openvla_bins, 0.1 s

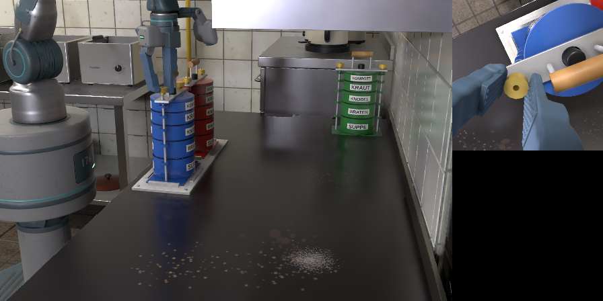R -142 -149 1264, 0 95 32, 78 -20 59, 24. Base. Camera 505, 0 -95 -32

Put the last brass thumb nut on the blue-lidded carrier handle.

128 130 129 128 128 128 1 128 128 128
